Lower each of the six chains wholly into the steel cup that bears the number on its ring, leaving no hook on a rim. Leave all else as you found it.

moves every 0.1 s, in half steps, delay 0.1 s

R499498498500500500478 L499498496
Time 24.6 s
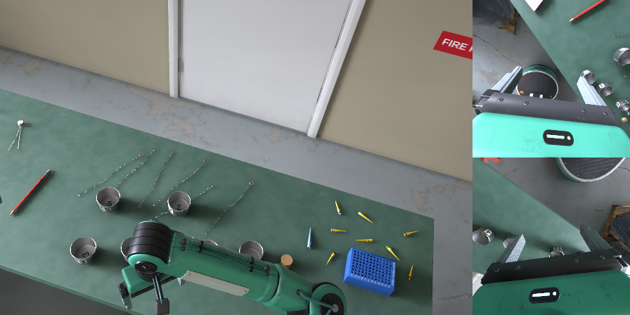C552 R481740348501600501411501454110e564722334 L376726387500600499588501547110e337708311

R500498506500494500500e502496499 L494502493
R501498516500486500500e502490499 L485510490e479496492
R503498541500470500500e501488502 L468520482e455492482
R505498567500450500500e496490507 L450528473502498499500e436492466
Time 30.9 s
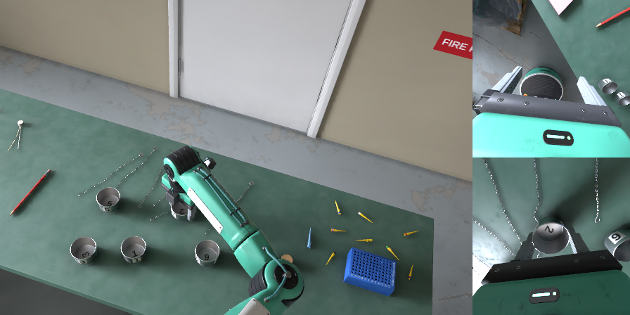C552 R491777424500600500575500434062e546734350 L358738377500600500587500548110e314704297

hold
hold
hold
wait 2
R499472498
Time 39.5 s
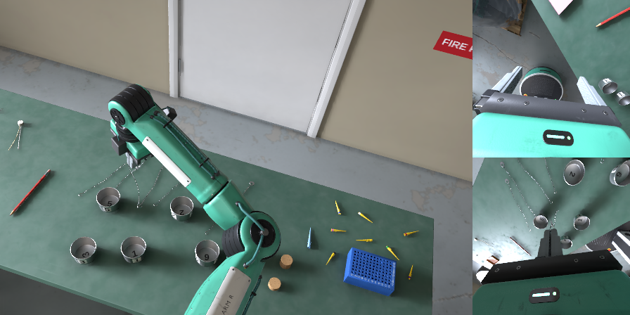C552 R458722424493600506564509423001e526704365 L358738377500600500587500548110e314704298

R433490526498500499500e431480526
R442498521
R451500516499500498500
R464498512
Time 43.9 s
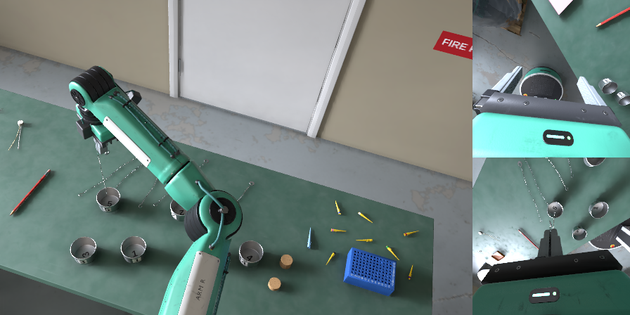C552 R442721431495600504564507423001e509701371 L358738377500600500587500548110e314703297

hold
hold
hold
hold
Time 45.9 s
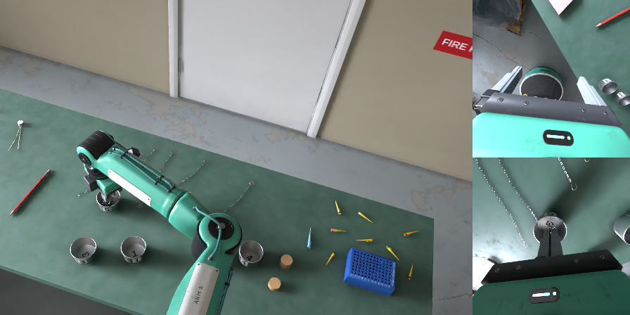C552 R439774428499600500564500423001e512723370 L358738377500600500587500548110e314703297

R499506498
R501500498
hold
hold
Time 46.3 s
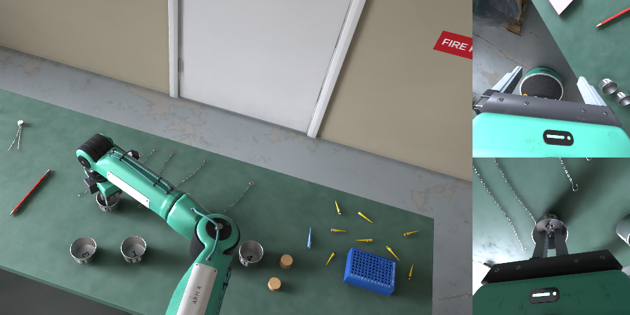C552 R439775428500600500564500423014e512723370 L358738377500600500587500548110e314703297

hold
R499466498
R499438502500500500511
R501432518500498500500
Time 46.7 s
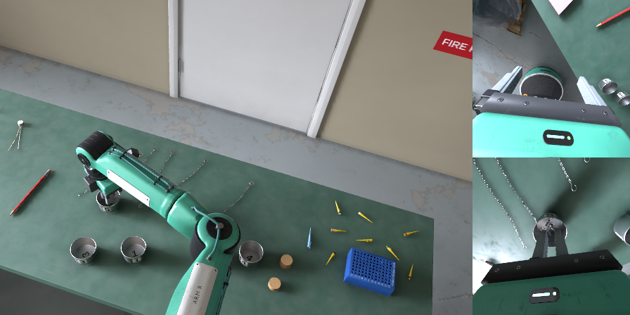C552 R439769429500600500564500423022e511721370 L358738377500600500587500548110e314703297

R503452541502496499500e468474511
R505484569502496501500e452482514
R507516590504494501500
R510542599504494501500
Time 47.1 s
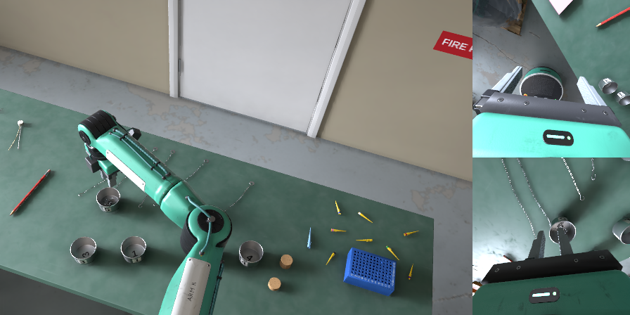C552 R441765443499600501566501425025e503717373 L358738377500600500587500548110e314704298

R511554595506494500500
R508552577506494500500
R505544555
R504530528504498499500
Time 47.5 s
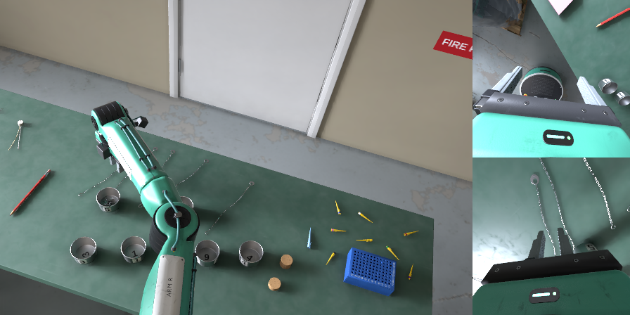C552 R442776460498600503569503428025e485720375 L358738377500600500587500548110e314703298

R502518506
R501508498
hold
hold
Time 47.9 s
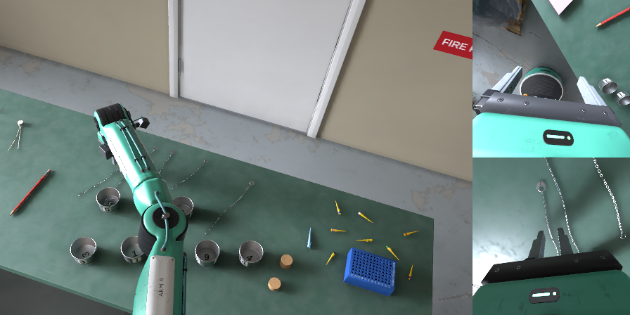C552 R443778461499600504569504428025e483721374 L358738377500600500587500548110e314703297

hold
hold
hold
R500496494
hold
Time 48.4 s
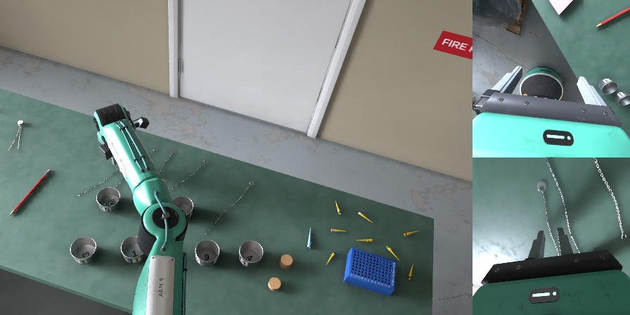C552 R443778461499600504570504428025e483721374 L358738377500600500587500548110e314703297

hold
hold
R499500496499494496500
R499504498500486494500
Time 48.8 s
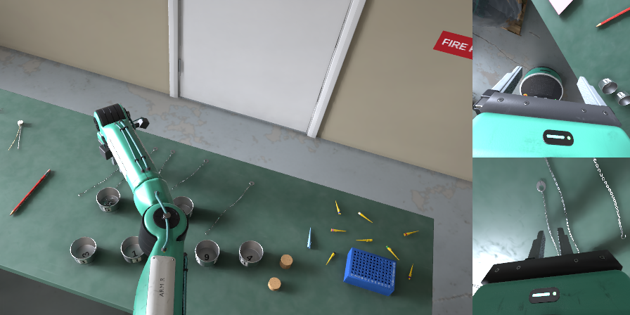C552 R443779461500600504571503429025e482721374 L358738377500600500587500548110e314703298

R498506499500486494500
R499508498500492494500
R499506496
R498502494500498500500
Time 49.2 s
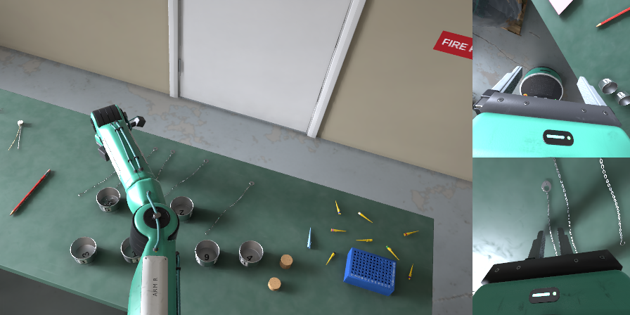C552 R442781462504600504575500434025e478721374 L358738377500600500587500548110e314703298

hold
hold
R501498496500500500475
hold
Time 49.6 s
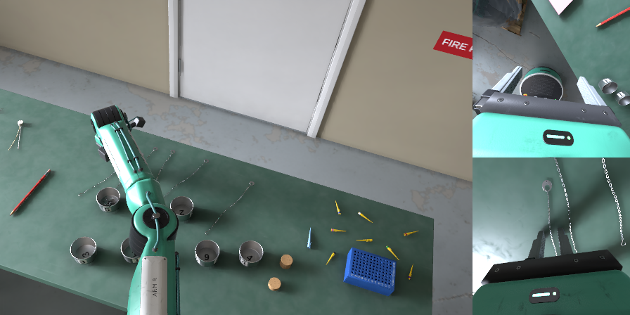C552 R442781462503600504576500435021e478721374 L358738377500600500587500548110e314703298

hold
R500498494
hold
hold
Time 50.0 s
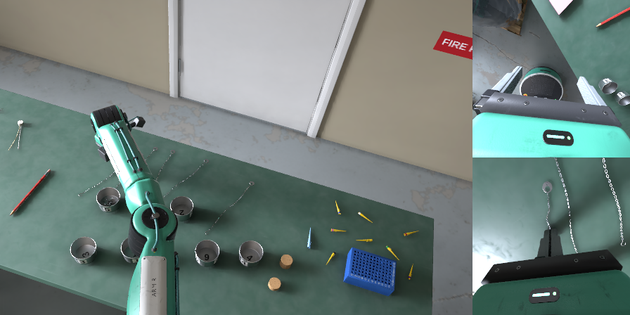C552 R442781462503600503576500435002e478721374 L358738377500600500587500548110e314703298

hold
R487488483
R472476467
R455456451499500502500
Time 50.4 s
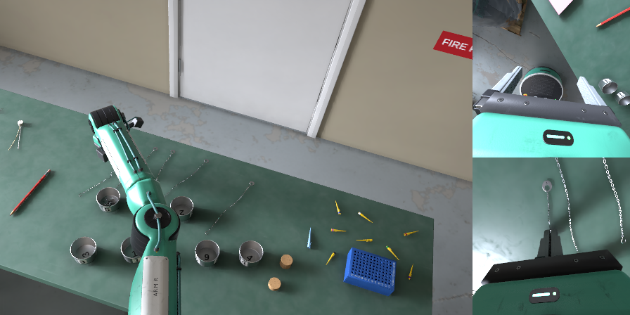C552 R439779459503600504576500435002e481721374 L358738377500600500587500548110e314704298

R445436439497500503500e521478502
R437420435497500503500e509468504
R437412435497500503500e497464505
R443408441
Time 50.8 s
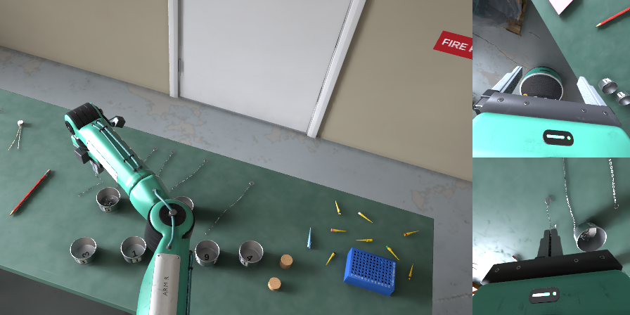C552 R427764447501600502576501435002e487715375 L358738377500600500587500548110e314703297

R451406447496500501500
R464408456496500501500
R477408465
R500416473498500501500
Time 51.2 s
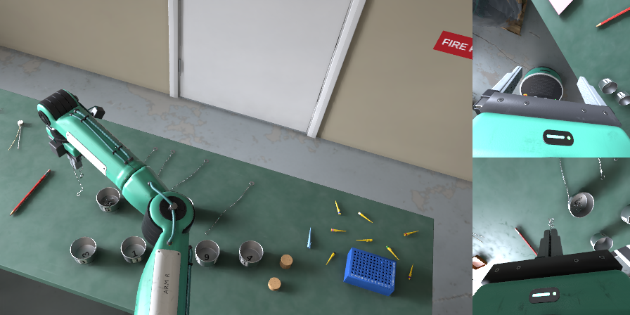C552 R419745438501600501576500435002e486708375 L358738377500600500587500548110e314703298

R523426479
R552450485
R571472488
R592488486e578502490
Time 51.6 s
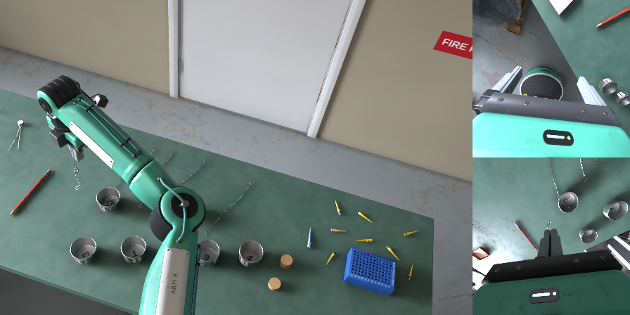C552 R429734434500600500576500435002e495704374 L358738377500600500587500548110e314703298

R602496485e587502485
R612496484
R616496483498500501500
R620498482
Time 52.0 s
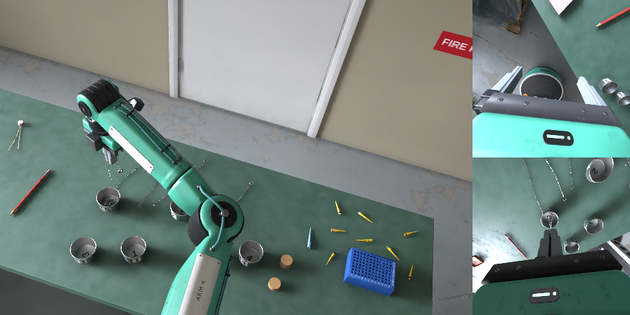C552 R452734431500600500576500435002e516706370 L358738377500600500587500548110e314703297

R620498482
R613498482
R606496484
R594496485e557498467
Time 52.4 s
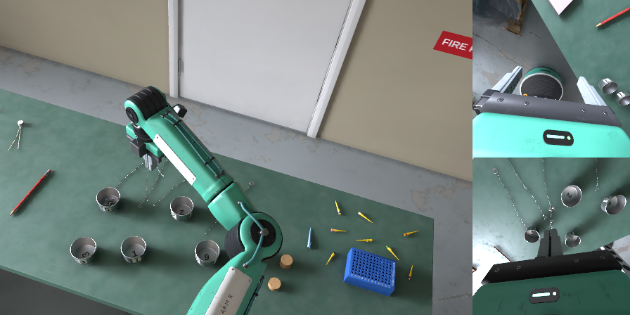C552 R477734428500600500576500435002e534708361 L358738377500600500587500548110e314703297

R582496487e547498470
R563498488e536500475
R545498491
R527496494
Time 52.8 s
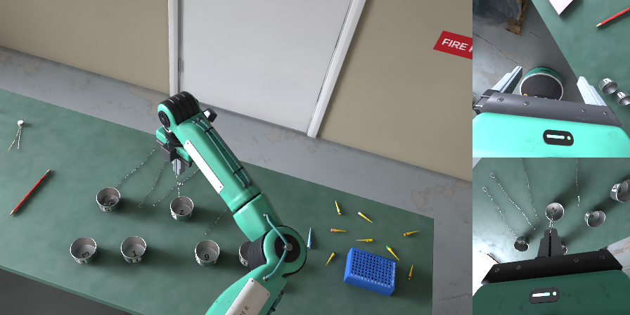C552 R492734426500600500576500435002e544707355 L358738377500600500587500548110e314703297

R515496496
hold
R501498498
hold
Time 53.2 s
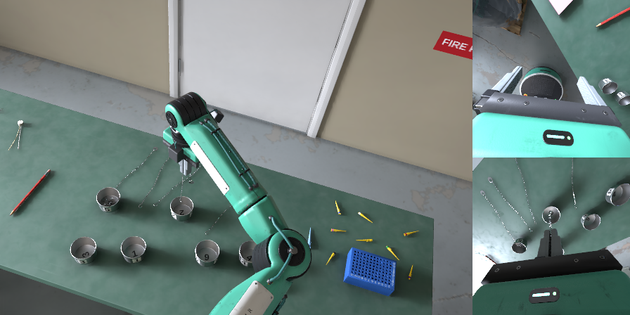C552 R494734426500600500576500435002e545707354 L358738377500600500587500548110e314703297

hold
hold
hold
hold
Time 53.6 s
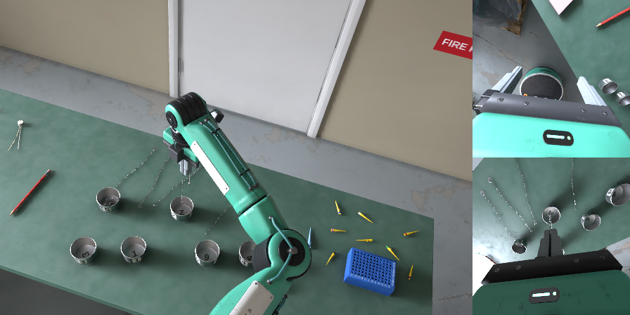C552 R494734426500600500576500435002e545707354 L358738377500600500587500548110e314703297

hold
hold
hold
hold
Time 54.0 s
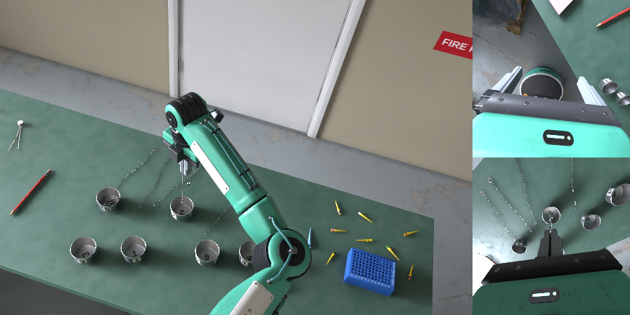C552 R494734426500600500576500435002e545707354 L358738377500600500587500548110e314703297

hold
hold
hold
hold
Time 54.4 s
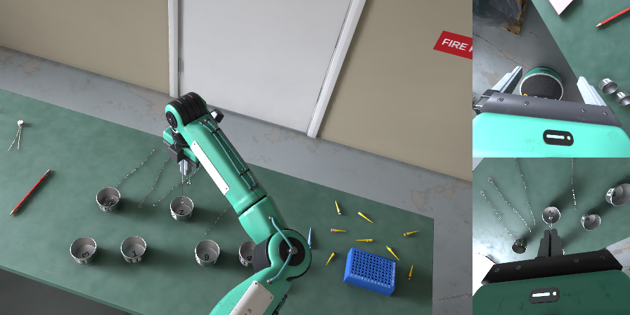C552 R494734426500600500576500435002e545707354 L358738377500600500587500548110e314703297

hold
hold
hold
hold
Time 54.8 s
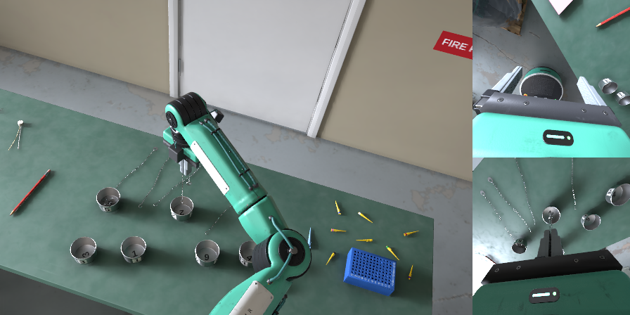C552 R494734426500600500576500435002e545707354 L358738377500600500587500548110e314703297

R498514499
R496536495
R487564485
R480582475
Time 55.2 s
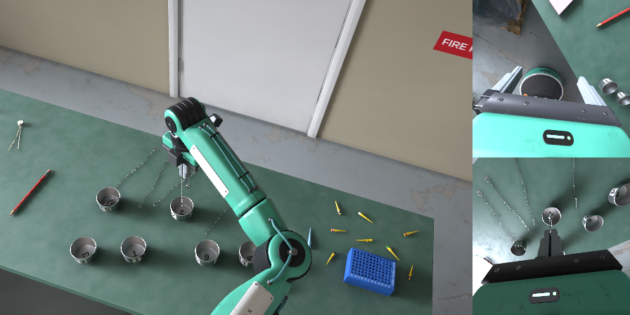C552 R493742425500600500576500435002e546710353 L358738377500600500587500548110e314703297

R484592480
R495594491
R501592498501500502500e507516494
R501586498e500516500
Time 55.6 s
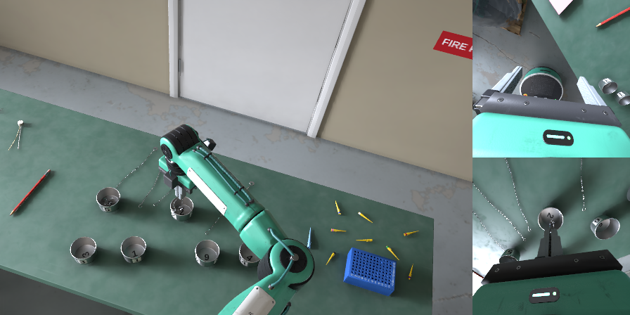C552 R491762423500600499576499435002e549715351 L358738377500600500587500548110e314703297

R499568498
R499552498
R499530498
R499514498500500500512
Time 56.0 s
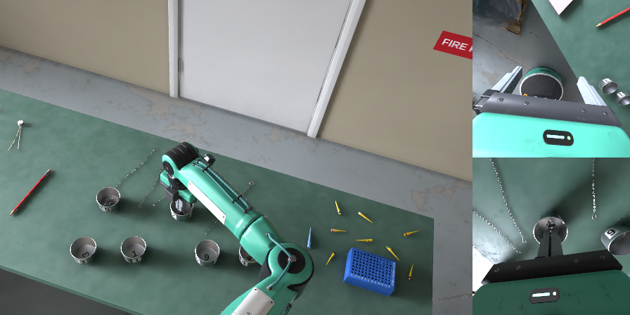C552 R491774423500600500576500435002e549718351 L358738377500600500587500548110e314704297

hold
hold
hold
hold
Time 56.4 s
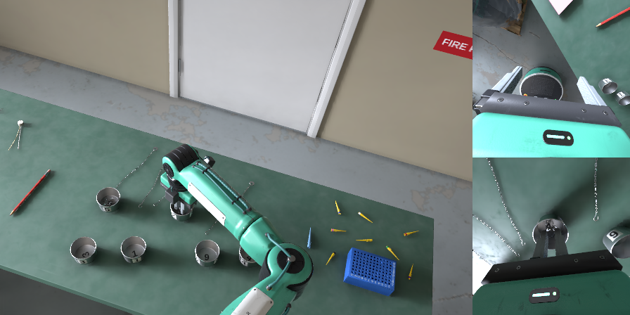C552 R491775423500600499576500435014e549718351 L358738377500600500587500548110e314704297

hold
hold
R499468498
R501440502502500499511
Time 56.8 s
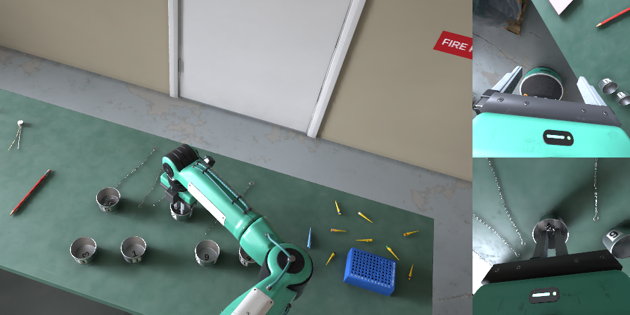C552 R491773423500600499576500435014e549717351 L358738377500600500587500548110e314704297

R501434518
R504450543
R508482572
R511516595
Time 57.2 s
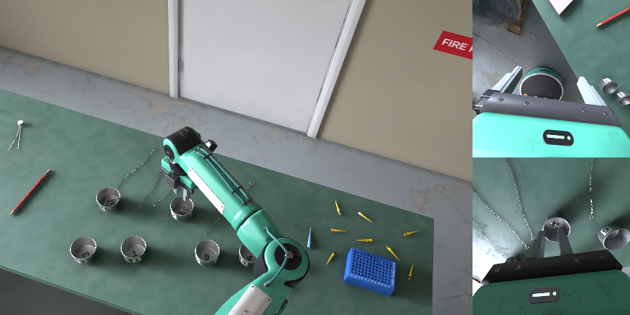C552 R492763433500600500576500435025e543716355 L358738377500600500587500548110e314704297

R512544605e414510554
R512556601
R511552582502502499500
R508546556
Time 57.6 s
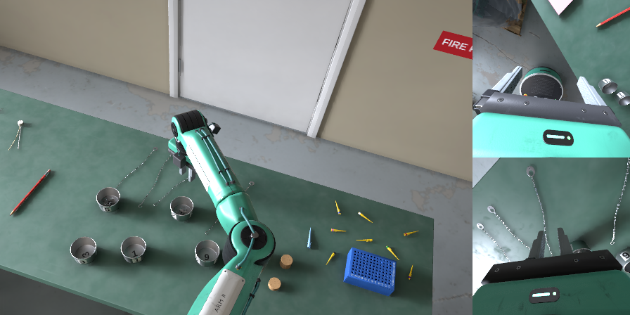C552 R495774454499600499575500434025e525719366 L358738377500600500587500548110e314704297

R504530528
R502518508
R502506499
hold
